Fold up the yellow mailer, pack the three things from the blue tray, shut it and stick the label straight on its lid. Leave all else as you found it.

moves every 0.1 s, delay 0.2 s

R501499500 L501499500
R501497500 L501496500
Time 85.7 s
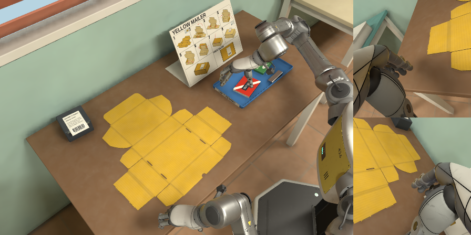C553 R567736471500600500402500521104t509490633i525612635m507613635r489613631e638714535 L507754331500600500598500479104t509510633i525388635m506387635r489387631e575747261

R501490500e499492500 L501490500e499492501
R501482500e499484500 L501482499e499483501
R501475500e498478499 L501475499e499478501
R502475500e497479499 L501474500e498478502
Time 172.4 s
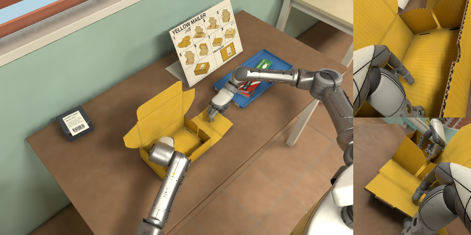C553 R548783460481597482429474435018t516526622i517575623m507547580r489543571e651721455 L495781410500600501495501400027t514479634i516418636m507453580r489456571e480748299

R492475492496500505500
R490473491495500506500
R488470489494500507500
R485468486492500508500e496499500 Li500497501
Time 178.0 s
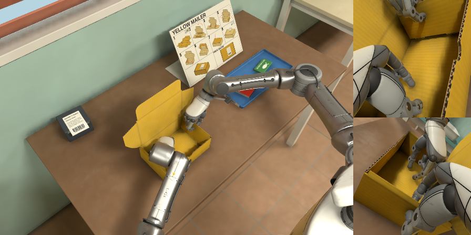C553 R522771440493600495426492433002t518538622i520563623m507548571r489545564e628713454 L495781410500600501495501400013t516469633i517426634m507453573r489456564e480748299

R500512501t500510497i501491496m500500498r500501498 Lm500500503r500501503
Rt500509497 Lm500501503r500501503
Rt500508498i500492497 Li500495501m500500503
Rt500508498i501493498 Lt499507501r500500502
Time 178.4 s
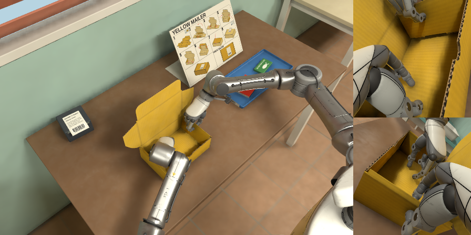C553 R522772440493600495426492433003t518537621i519563622m507549568r489547561e628714454 L495781410500600501495501400017t515472633i517425635m507453574r489456566e480748299

R501510501t500508498 Lm500500502
Rt500505499i500496499
R501511500t500501500i500499500m500500501 Lr500500501
Rt500499500i500501500m500500501 Lm500500501
R501511500
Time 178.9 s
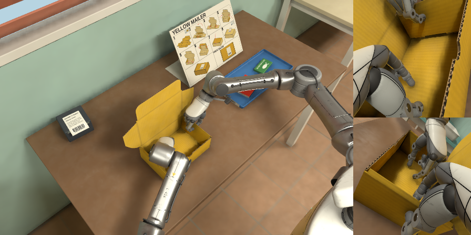C553 R522772440493600495426492433004t517536621i519562622m507550566r489547560e628714454 L495781409500600501495501400017t515473633i517425635m507453577r489456569e480748299

R501511500t500499500i500501500
R501511500i500501500
R501511500t499497500i499504500
R501512500t499493500i499509500m500499506r500498505
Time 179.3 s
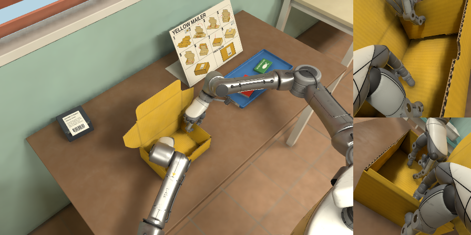C553 R521772440493600496426492433008t517533622i519565622m507550564r489547560e627714454 L495781409500600501495501400017t515473633i517425635m507453578r489456569e480748299

Rt499492500i499511501m500497512r500499506
R501512499t499495500i499510501m500499515r500499506
Rt500499501i499503501m499500521r500499506
R501513499i500498500m499501522
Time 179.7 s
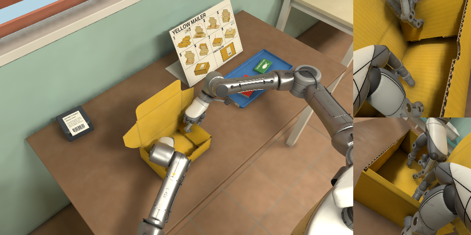C553 R521772440492600496426492433019t516526622i518576623m507547565r489545566e627714454 L495781409500600501495501400018t515473633i517425635m507453578r489456569e480748299

Rt500502500m499501519r500499504
Rt500501500m499503519r500499502
Ri500499500m499504518
Rm499504518
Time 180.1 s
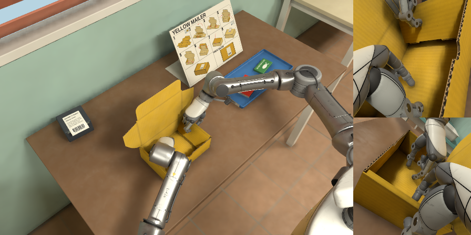C553 R521772440492600496426491433017t516527622i517574623m507546572r489544571e627714454 L495781409500600501495501400018t515473633i517424635m507453578r489456569e480748299

R501514500498500498500t500503500i500498500m500502511
R501514500t501505500i501496500m500502507
R501513500t501505500i501496500m500502506
R501511500t501505500i501496500m500501506
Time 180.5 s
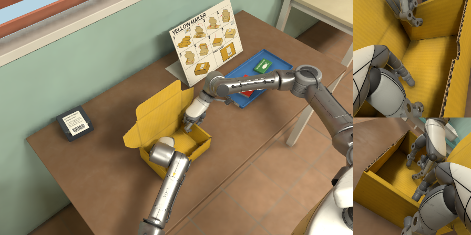C553 R521772440492600495426491433013t516530622i518572623m507546574r489543571e628714454 L495781409500600501495501400018t515473633i517424635m507453578r489456569e480748299

R501509500t501505500i500496500
R501508500t500500499i500496501
R501507500t500499500i500496501
R501506500i500495500
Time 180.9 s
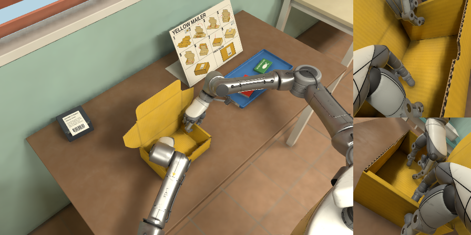C553 R521772440492600495426491433008t517533623i518568623m507547573r489543571e628714454 L495781410500600501495501400018t515473633i517425635m507453578r489456569e480748299

R502505501i501494500e498499500
R502504501i501494500 Le500499500
R501503501t500502499i500498499
R501503501t501511497i502490494m500501503r500500498
